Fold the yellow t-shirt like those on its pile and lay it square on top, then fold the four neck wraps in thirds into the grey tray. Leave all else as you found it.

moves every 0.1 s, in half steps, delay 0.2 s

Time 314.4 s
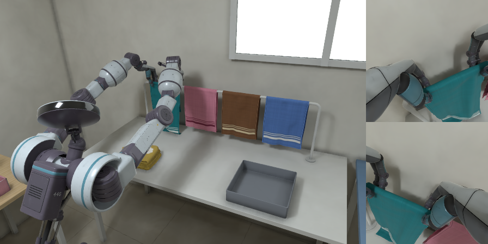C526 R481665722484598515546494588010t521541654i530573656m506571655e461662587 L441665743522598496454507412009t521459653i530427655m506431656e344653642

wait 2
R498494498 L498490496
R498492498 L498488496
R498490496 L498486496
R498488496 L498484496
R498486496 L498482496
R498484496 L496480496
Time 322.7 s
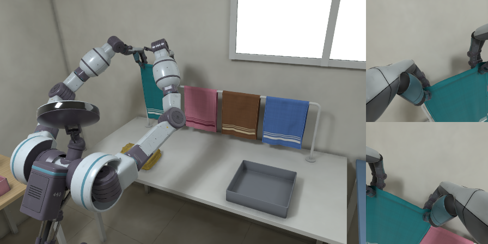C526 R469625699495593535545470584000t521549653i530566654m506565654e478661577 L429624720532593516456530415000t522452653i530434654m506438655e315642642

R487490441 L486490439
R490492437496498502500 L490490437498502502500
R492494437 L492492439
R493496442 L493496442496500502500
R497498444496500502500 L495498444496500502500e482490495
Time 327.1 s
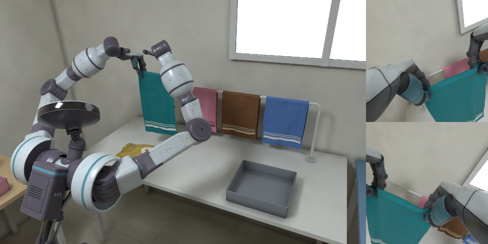C526 R474623647491596527546480587000t521549653i530566654m506565654e510663547 L434623668528596508454521414000t522452653i530434654m506439655e306635638

L500500500 B500488500
B500486500
B500484500
B500483500
B500481500
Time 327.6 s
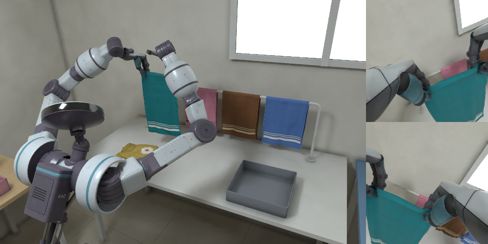C526 R479623644491596527546480587000t521549653i530566654m506565654e515663545 L440623665528596508454521414000t522452653i530434654m506439655e311635635

B500479500
B500477500
B500475499
B500473499
B500472500
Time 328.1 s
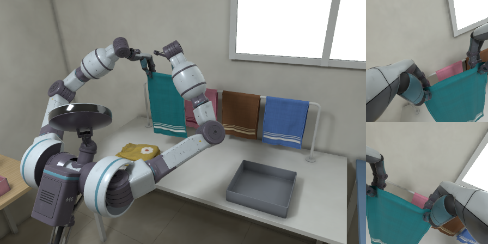C526 R489623639491596527546480587000t521549653i530566654m506565654e524663540 L449623660528596508454521414000t522452653i530434654m506439655e321635630

B500471500
B500469500
B500468500
B500467500
B500466499
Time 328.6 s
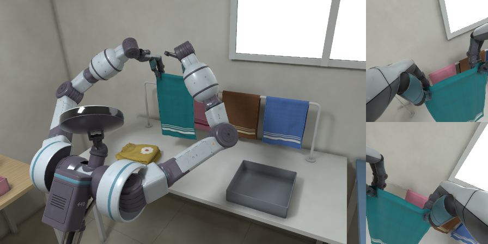C526 R503623631491596527546480586000t521549653i530566654m506565654e538663532 L464623652528596508454521414000t522452653i530434654m506439655e335635623

B500464500
B500463500
B500462500
B500462499
B500461500
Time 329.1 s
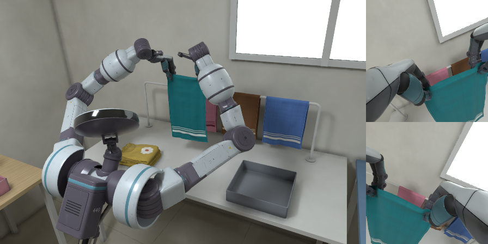C526 R519623623491596527546480586000t521549653i530566654m506565654e555663523 L479623644528596508454521414000t522452653i530434654m506439655e352635615

B500461500
B500460500
B500459499
B500459500
B500459500
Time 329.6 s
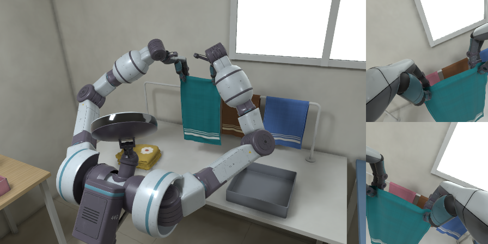C526 R540623612491596527546480586000t521549653i530566654m506565654e574663513 L500623633528596508454521414000t522452653i530434654m506439655e370635605

B500459500
B500459499
B500460499
B500460500
B500460500
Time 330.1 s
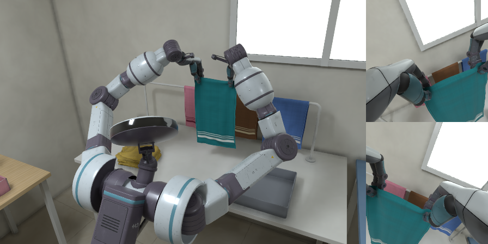C526 R560623601491596528546480586000t521549653i530566654m506565654e593663503 L520623622528596508454521414000t522452653i530434654m506439655e390635594

B500460500
B500460500
B500461500
B500462499
B500463499
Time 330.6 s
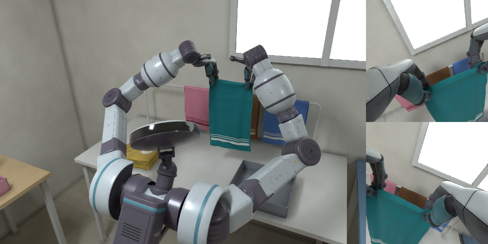C526 R579623591491596528546480586000t521549653i530566654m506565654e613663492 L539623612528596508454521414000t522452653i530434654m506439655e410635584

B500464500
B500465500
B500466500
B500468500
B500469500
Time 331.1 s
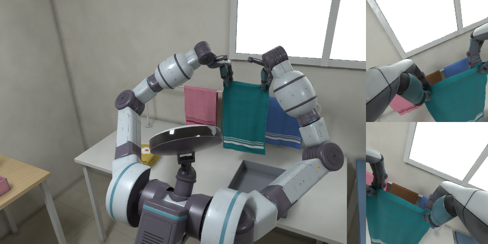C526 R597623582491596528546480586000t521549653i530566654m506565654e630663483 L557623603528596508453521414000t522452653i530434654m506439655e428635575

B500470499
B500471500
B500473500
B500475500
B500476499
